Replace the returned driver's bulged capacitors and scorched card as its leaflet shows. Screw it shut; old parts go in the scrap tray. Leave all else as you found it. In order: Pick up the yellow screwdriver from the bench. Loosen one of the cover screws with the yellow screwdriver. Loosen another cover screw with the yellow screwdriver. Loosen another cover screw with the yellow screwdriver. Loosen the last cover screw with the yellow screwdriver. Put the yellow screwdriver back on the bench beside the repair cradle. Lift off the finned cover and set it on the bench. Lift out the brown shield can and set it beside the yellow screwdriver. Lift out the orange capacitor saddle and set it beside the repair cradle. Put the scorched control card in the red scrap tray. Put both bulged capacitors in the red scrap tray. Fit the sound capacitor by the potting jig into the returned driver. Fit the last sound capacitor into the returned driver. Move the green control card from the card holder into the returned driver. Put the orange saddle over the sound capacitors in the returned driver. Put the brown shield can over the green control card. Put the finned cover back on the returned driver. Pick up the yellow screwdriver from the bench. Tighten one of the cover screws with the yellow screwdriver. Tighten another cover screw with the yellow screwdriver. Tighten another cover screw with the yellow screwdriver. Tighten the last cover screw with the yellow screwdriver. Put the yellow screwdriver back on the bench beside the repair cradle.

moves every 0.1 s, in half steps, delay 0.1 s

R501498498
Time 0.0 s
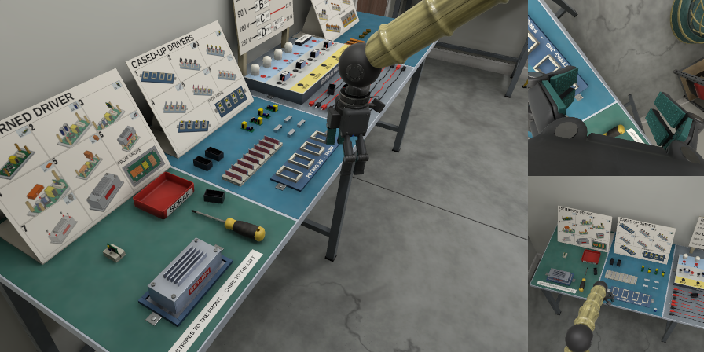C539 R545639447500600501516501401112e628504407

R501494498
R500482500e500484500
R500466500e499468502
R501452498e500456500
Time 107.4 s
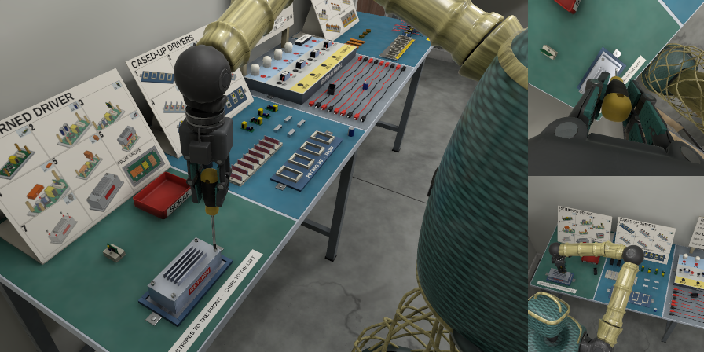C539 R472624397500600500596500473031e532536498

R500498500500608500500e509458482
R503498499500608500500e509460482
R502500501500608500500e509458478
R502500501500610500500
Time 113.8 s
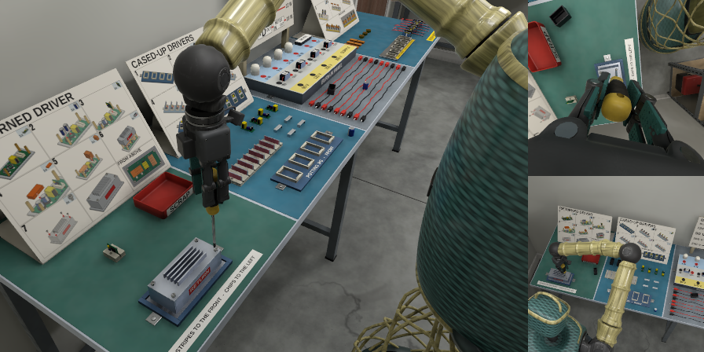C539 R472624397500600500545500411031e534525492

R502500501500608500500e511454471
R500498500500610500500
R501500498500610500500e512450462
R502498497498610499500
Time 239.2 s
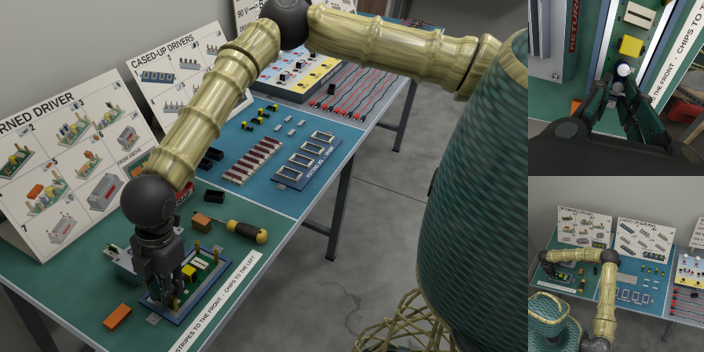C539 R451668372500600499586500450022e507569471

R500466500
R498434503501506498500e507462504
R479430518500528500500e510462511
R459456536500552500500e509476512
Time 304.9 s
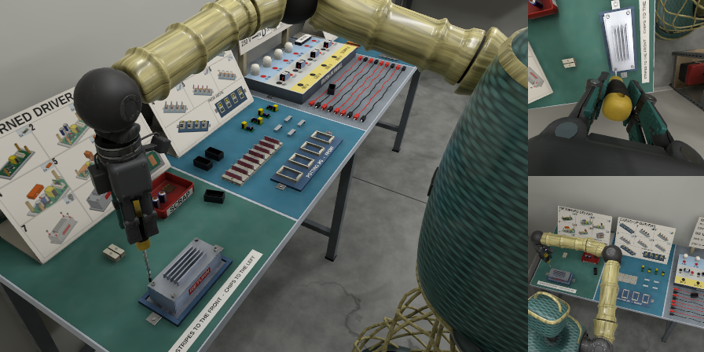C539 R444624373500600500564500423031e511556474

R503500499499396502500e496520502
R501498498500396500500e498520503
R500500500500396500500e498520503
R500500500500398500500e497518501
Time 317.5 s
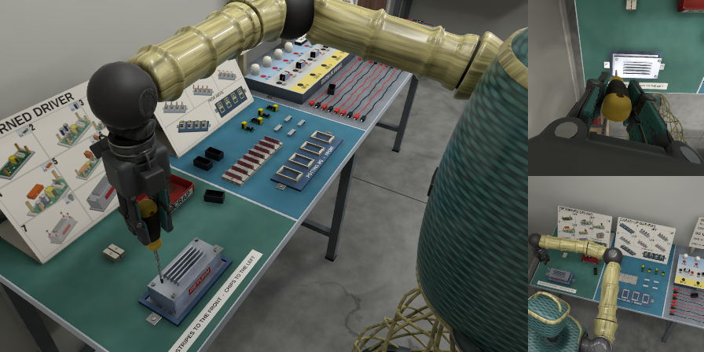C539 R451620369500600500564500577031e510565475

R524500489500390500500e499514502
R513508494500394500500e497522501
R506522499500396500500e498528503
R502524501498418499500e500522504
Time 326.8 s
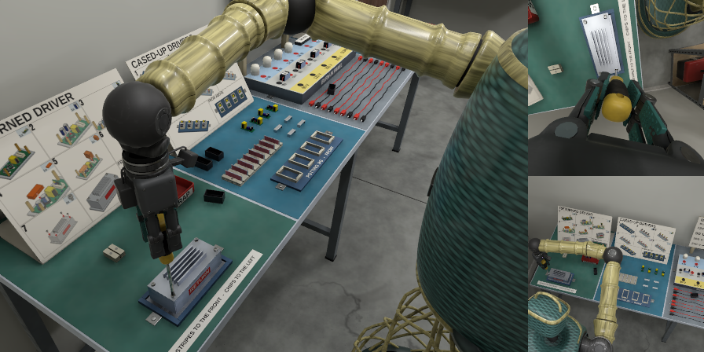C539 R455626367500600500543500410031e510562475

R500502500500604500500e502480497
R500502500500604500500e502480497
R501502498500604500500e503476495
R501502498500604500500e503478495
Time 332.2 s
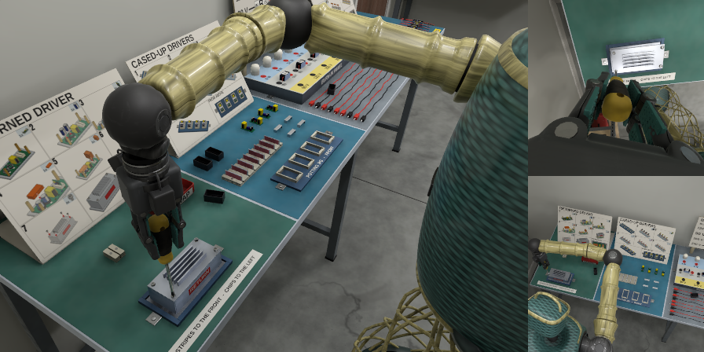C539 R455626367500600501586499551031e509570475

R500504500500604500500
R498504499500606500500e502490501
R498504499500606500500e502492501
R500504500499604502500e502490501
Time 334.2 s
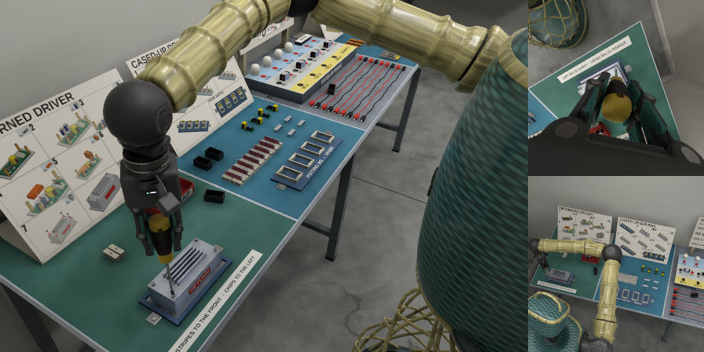C539 R455625367500600500405500470031e512552473

R499500502500400500500e497524505
R498500499499398502500e497522505
R501500498499396502500e497524505
R500500500500396500500e496522502
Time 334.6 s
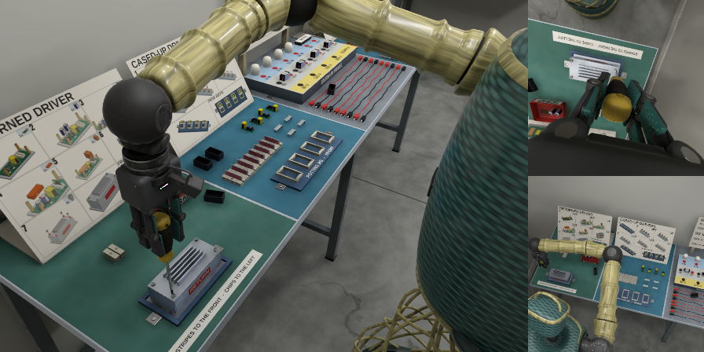C539 R455624367500600500450500414031e511557474

R500500500500396500500e496522500
R498500499500398500500e497518501
R500500500501396503500e497518501
R501498498501396503500e497518501
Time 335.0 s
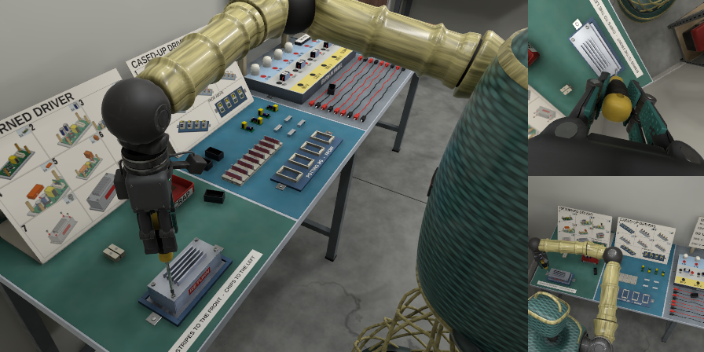C539 R455625367500600500524500403031e510562475

R501500498500396500500e497518501
R500500500500398500500e497518501
R498500499500396500500e499512502
R501500498500396500500e499514502
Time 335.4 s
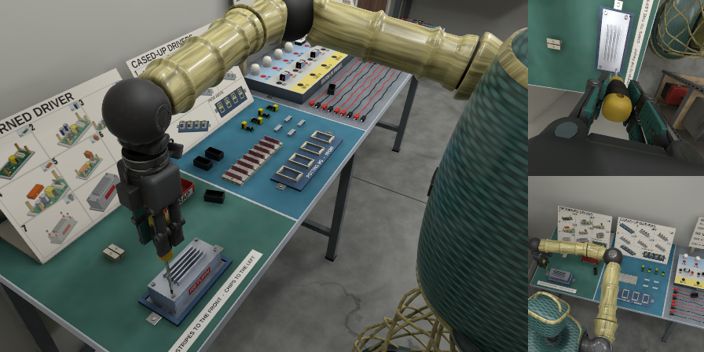C539 R455624367500600500585500448031e510566475

R501500498500398500500e498512499
R501500498499398502500e499514502
R500498500499396502500e499514502
R502498501500396500500e499514502
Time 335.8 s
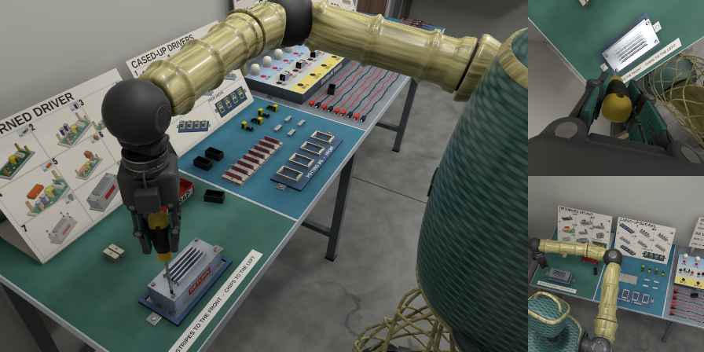C539 R455624367500600500598500522031e509569475

R500500500500396500500e498512499
R501500498499396502500e498512499
R501500498499398502500e498512499
R502500501500396500500e501508503
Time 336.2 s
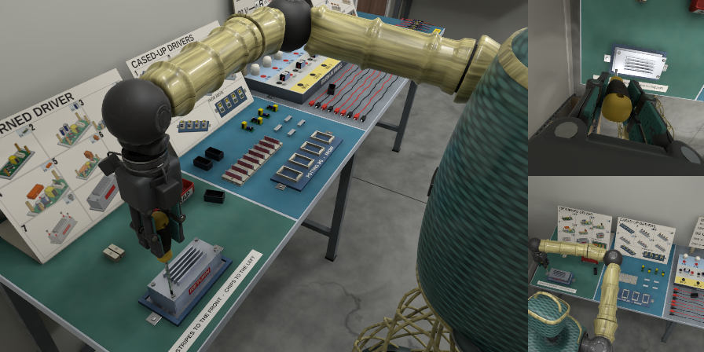C539 R455625367500600500554500584031e509572475

R502500501500398500500e501508503
R500502500499396502500e501510503
R500500500499398502500e501510503
R500500500500432500500
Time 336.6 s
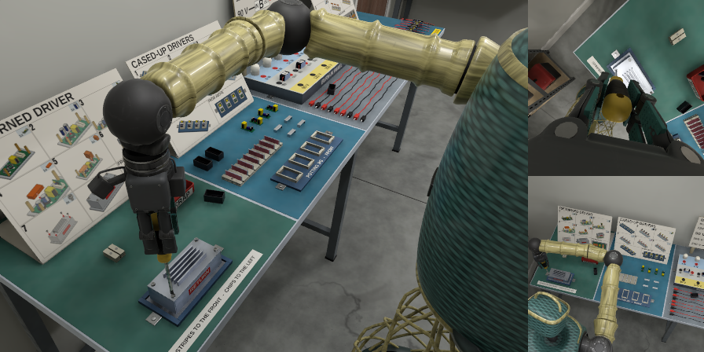C539 R455625367500600500481500598031e509574476

R501498498500470500500
hold
hold
R501502503
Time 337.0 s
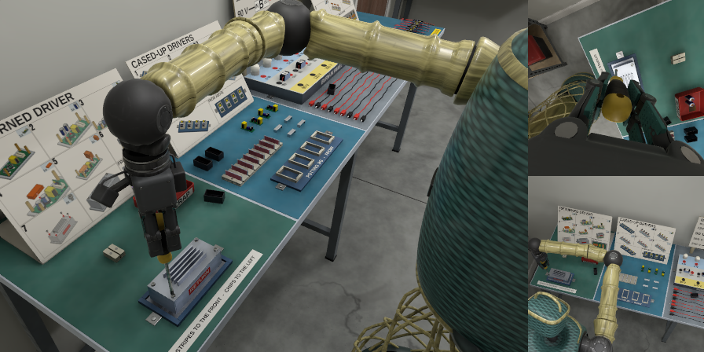C539 R455625367500600500459500591031e509574475

R502506504
R502508501
R500510500500508500500
R501506498502544501500e500502500
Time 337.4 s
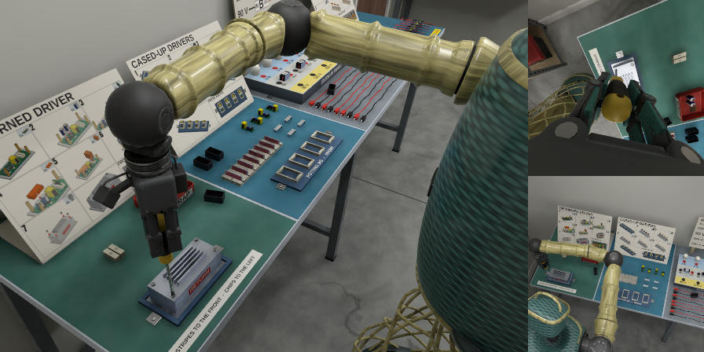C539 R456626367500600499460501592031e509574476

R501506498503582499500e500502500
R501504498501600498500e500498500
R499504497501604498500e499494497
R499504497501604498500e499494497
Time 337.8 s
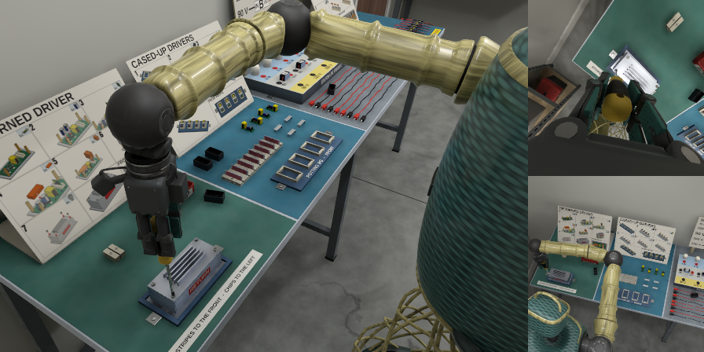C539 R456626367500600500518500598031e509574476

R499504497501604498500e499494497
R498504499500604500500e499492497
R498504499500604500500e502490501
R498504499500604500500e502490501
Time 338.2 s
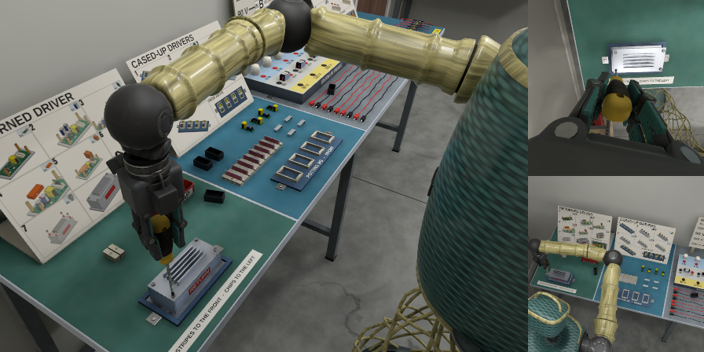C539 R456626367500600500581500558031e509572475

R498504499500606500500e502490501
R498504499500604500500e502492504
R500504500500606500500e502488501
R499504502500606500500e502490501
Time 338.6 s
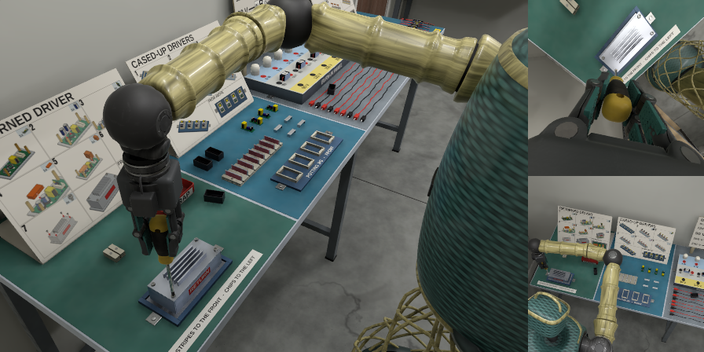C539 R455626367500600500599500485031e509570475

R499504502500606500500e502490501
R500504500500604500500e502488501
R500504500502604501500e501486498
R500504500503604499500e500484496
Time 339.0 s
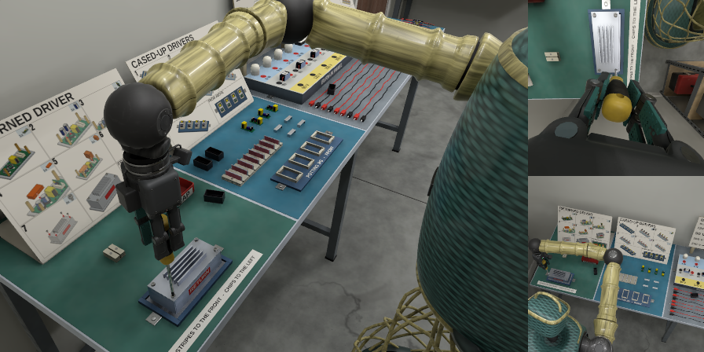C539 R455626367500600500559500420031e510567475

R500504500501604498500e500484496
R500504500500606500500e501486498
R500504500500604500500
R500504500500604500500e503482499
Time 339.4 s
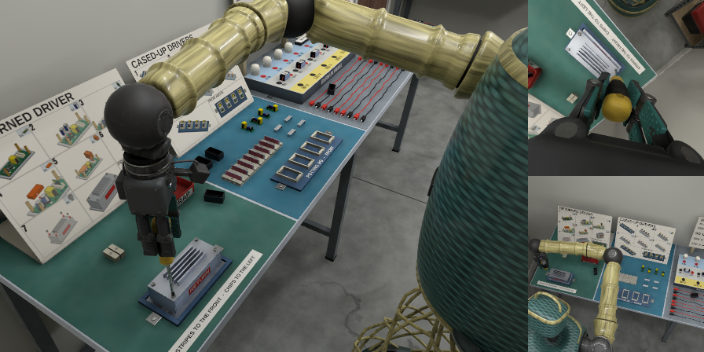C539 R455626367500600500487500401031e510564475

R500504500501606498500e502482497
R500504500501604498500e502484497
R500504500500606500500e502482497
R501504498500602500500e502480497
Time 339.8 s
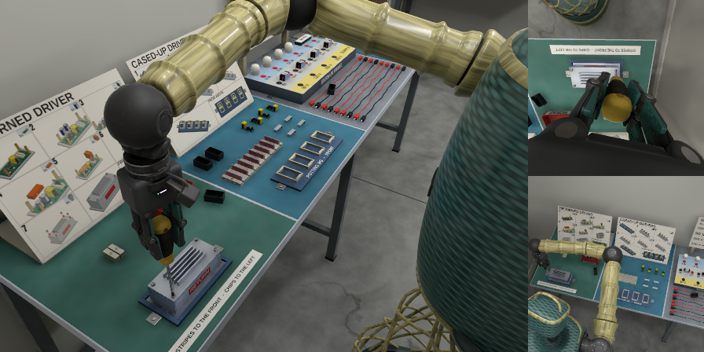C539 R455626367500600500421500438031e510560475

R501498498500574500500
R500490500
R500488500500476500500e500502500
R500492500500428500500e498518503
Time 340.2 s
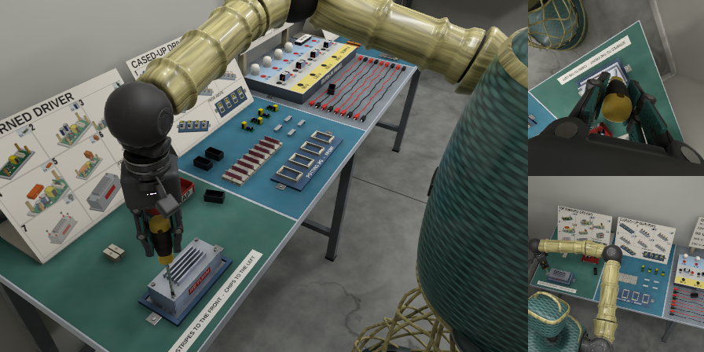C539 R455625367500600500403500474031e511556474

R500498500500404500500e496524502
R497498501500398500500e496522502
R498500499500396500500e498518503
R500500500499396502500e498518503
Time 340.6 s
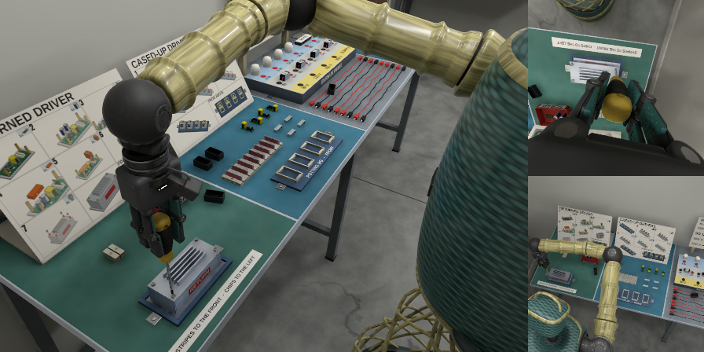C539 R455625367500600500444500417031e511560475

R501500498501398503500e497518501
R500500500502398501500e497520501
R501500498500396500500e497518501
R498498499500396500500e497518501
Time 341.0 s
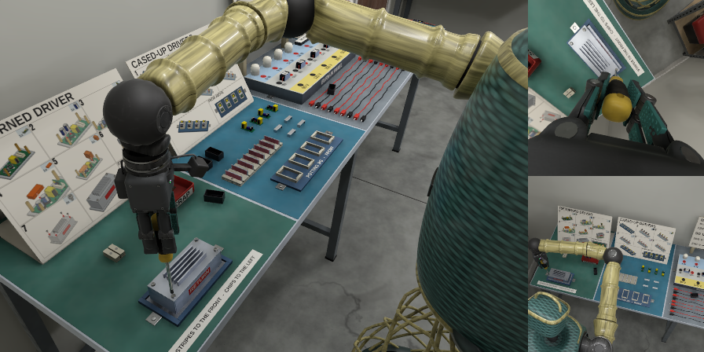C539 R455625367500600500517500401031e510564475

R500498500500398500500
R501500498500396500500e499516502
R501500498499396502500e499516502
R501502498499396502500e499516502
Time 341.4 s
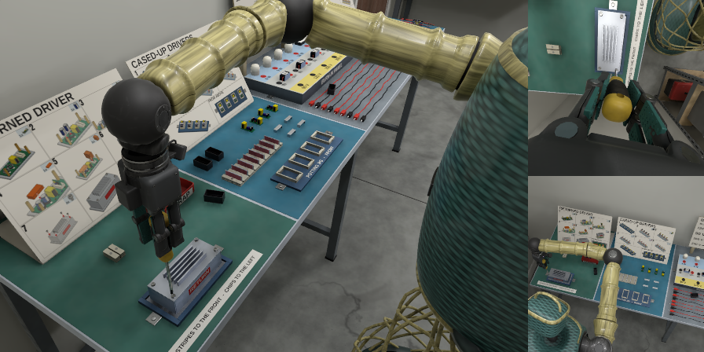C539 R455625367500600500581500441031e509567475

R500498500500396500500e498510499
R501498498500396500500e498510499
R501500498499398502500e498510499
R500500500499398502500e499516502
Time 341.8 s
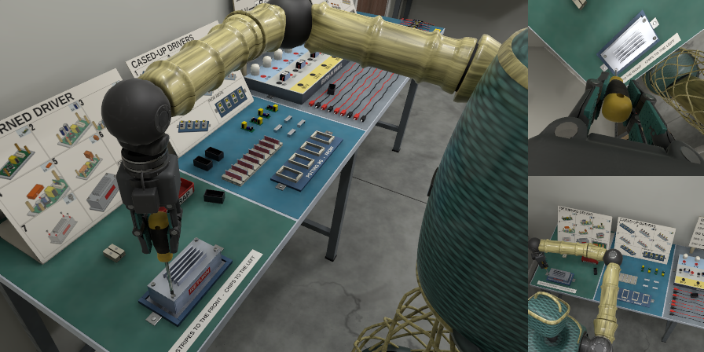C539 R455625367500600500599500514031e509570475

R502500501500396500500e498512499
R500500500500396500500e498512499
R501500498499394502500e498512499
R500500500499396502500e501508503
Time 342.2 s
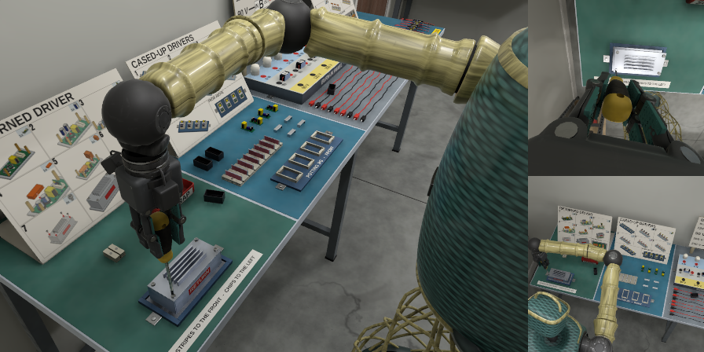C539 R455625367500600500561500579031e509573475

R502502501499398502500e501508503
R502500501500396500500e501508503
R500500500502396501500e498508496
R500500500500416500500
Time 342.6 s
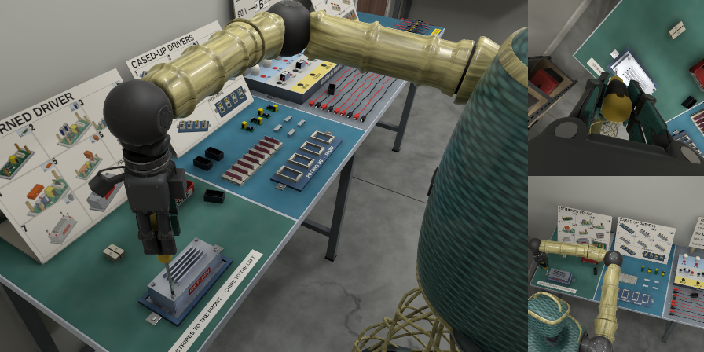C539 R455625367500600500488500599031e509575475

R501498498500456500500
hold
hold
R500500500
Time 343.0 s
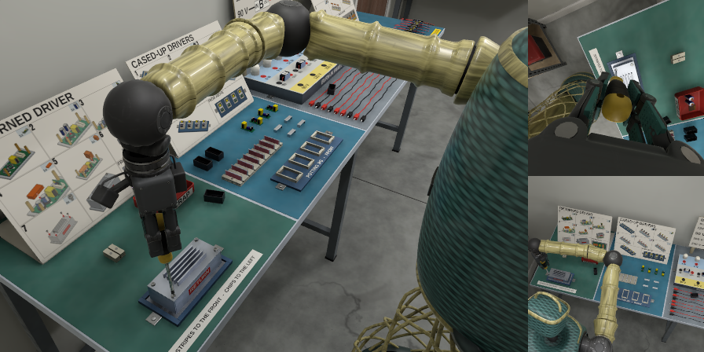C539 R455625367500600500460500592031e509575475

R500502500
R500504500
R500506500
R500508500e501512503
R500508500500520500500e501512503
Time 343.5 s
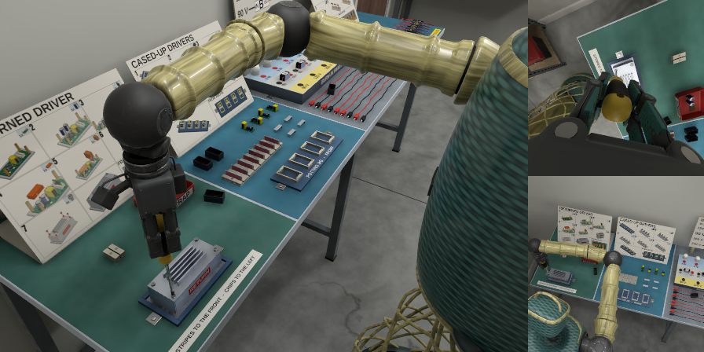C539 R455626367500600500460500592031e509575475

R500506500500560500500e500502500
R500506500500590500500e500498500
R500504500500602500500e500498500
R500504500500604500500
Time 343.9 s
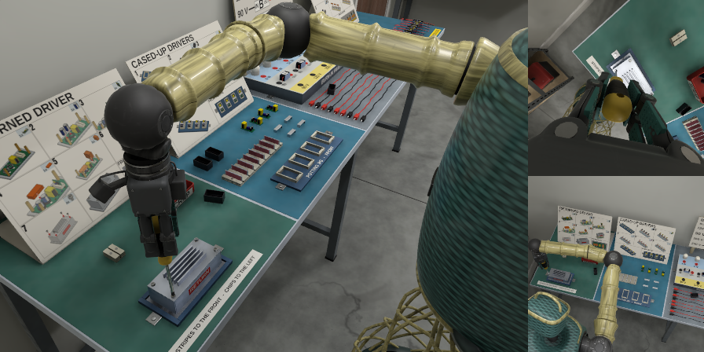C539 R455626367500600500497500600031e509576475

R500504500499606497500e499494497
R499504497499604497500e500502500
R499504497500604500500e500498500
R498504499500604500500e502492504
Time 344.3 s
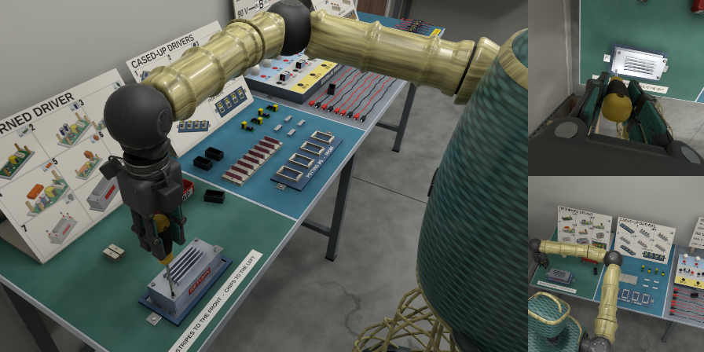C539 R455626367500600500568500573031e509574475

R500504500500604500500e502492504
R498504499500604500500e502494504
R498504499500604500500e499492497
R498504499500604500500e502490501
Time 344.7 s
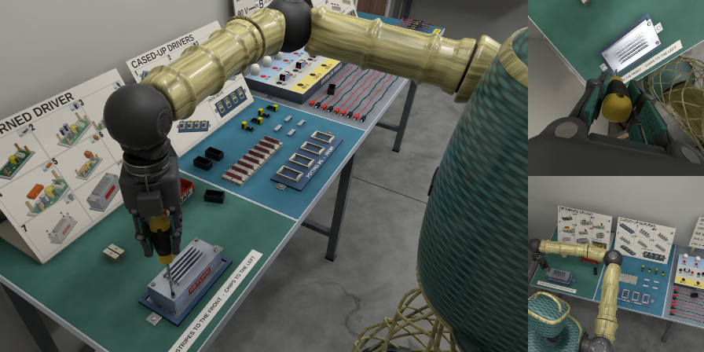C539 R455626367500600500600500505031e509572475

R500504500502604501500e502490501
R500504500500604500500e502490501
R499504502500604500500e502488501
R500504500500604500500e502490501
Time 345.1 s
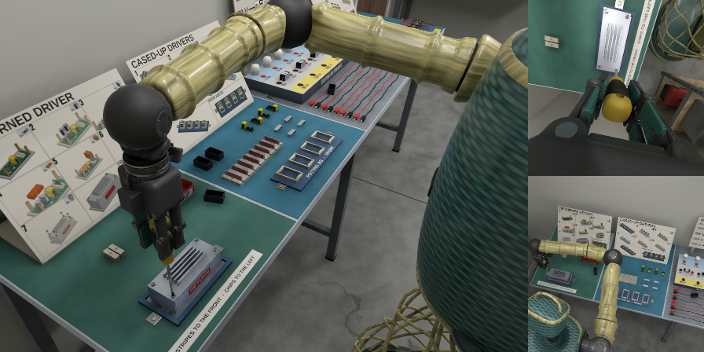C539 R455626367500600500575500434031e509570475

R500504500500604500500e502490501
R500504500500606500500e501486498
R500504500501606498500e501486498
R500504500501604498500e501488498
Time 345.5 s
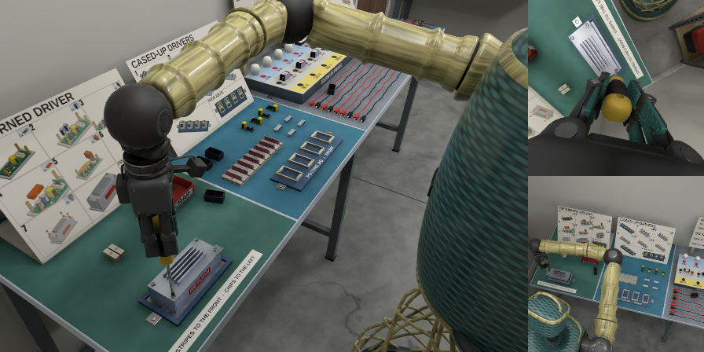C539 R455626367500600500508500400031e510567475

R500504500500604500500e501486498
R500504500500604500500e503484502
R501504498500606500500e503482499
R501504498500606500500e503484499
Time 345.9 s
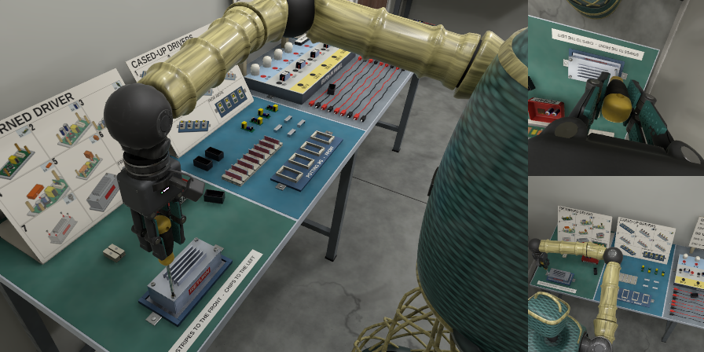C539 R455626367500600500436500423031e510563475

R501502498500594500500e503484499
R500496500500558500500
R500488500500510500500
R500488500500456500500e498506499
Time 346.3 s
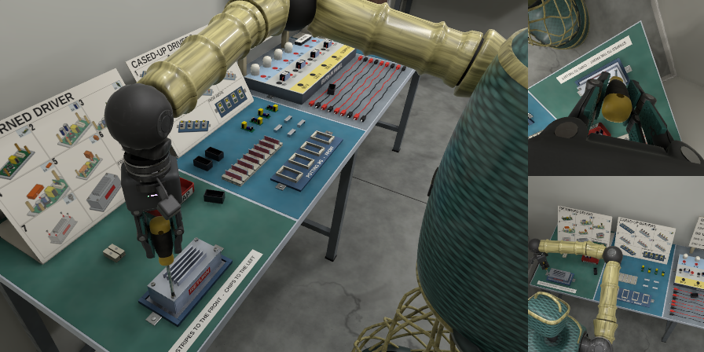C539 R455626367500600500403500476031e510560475

R500494500500416500500e498518503
R498500499500398500500e498520503
R497500501499396502500e497516501
R500500500499398502500e497518501
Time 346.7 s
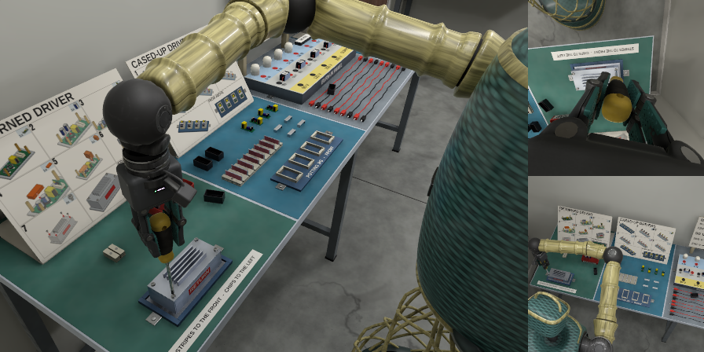C539 R455625367500600500427500431031e510562475

R501500498500396500500e497518501
R500500500502396501500e497516498
R498500499502396501500e499514502
R501500498500396500500e499516502
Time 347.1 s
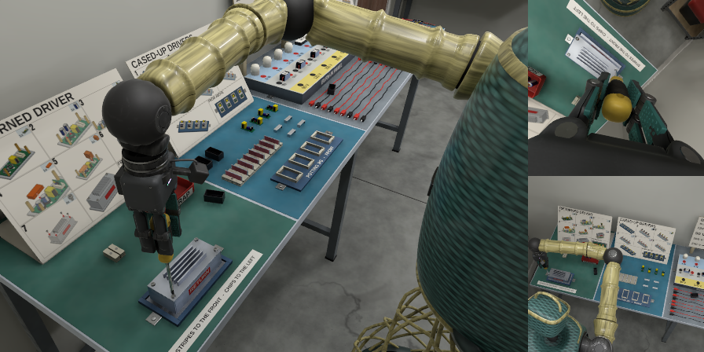C539 R455625367500600500495500400031e510566475

R501498498500396500500e499514502
R500500500499396502500e499514502
R500500500499396502500e499514502
R501500498500396500500e498512499
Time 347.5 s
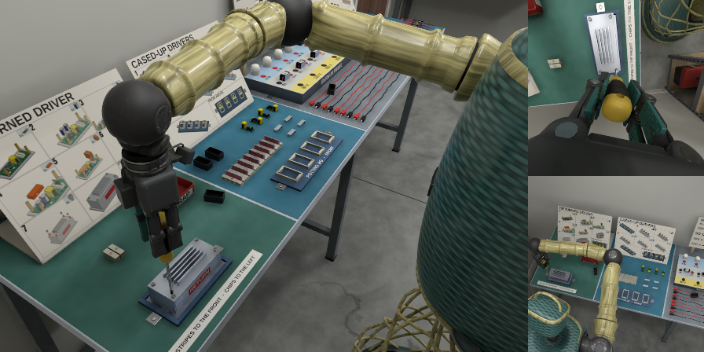C539 R455625367500600500567500425031e509569475

R501498498500398500500e498512499
R501500498500398500500e498512499
R500500500499396502500e498512499
R500498500499396502500e501508503
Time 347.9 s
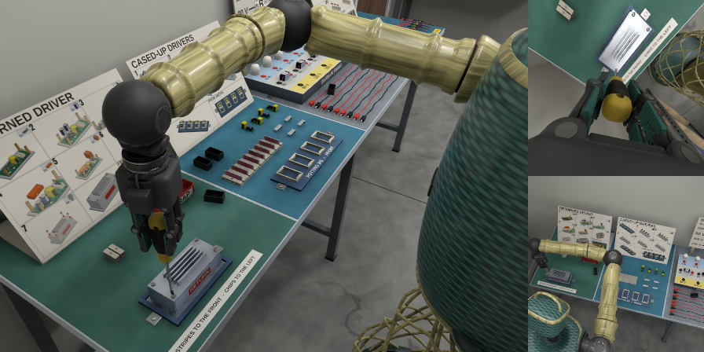C539 R455625367500600500600500493031e509572475

R502498501500396500500e501508503
R501500498500398500500e498508496
R501500498500396500500e498508496
R500500500499396502500e501508503
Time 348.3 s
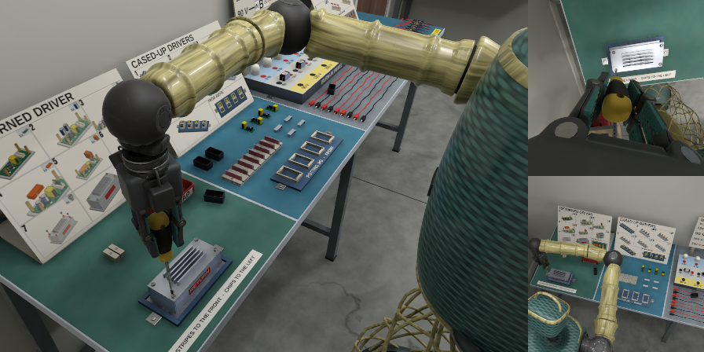C539 R455625367500600500576500565031e509574475

R502500501499396502500e501508503
R502502501499398502500e501508503
R500500500500396500500e501508503
R500498500500400500500e498506496
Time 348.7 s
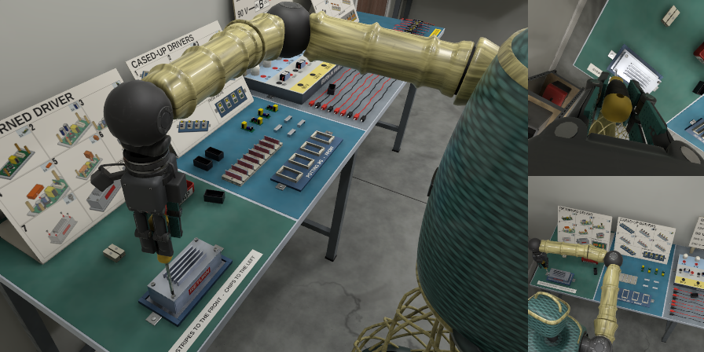C539 R455625367500600500509500600031e509576475

R501500498500430500500
hold
R500498500500494500500
hold
